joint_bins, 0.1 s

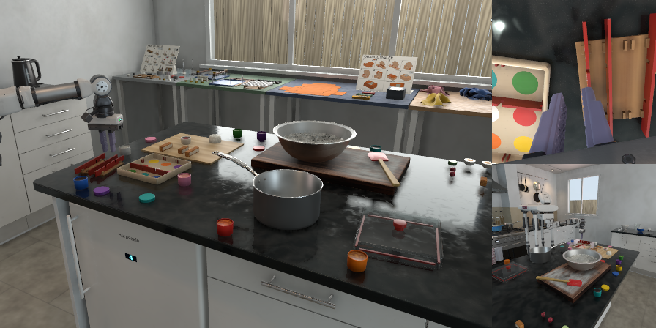R joints -63 99 84 96 80 94 125, 750 129 90, 1 -1 -100, -36 93 -1, 18. Torso joints 654. Base. Camera -189 -990 557, 80 48 -36, 51 -86 0

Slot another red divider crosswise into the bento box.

126 128 128 129 129 129 137 42 128 128 128 128
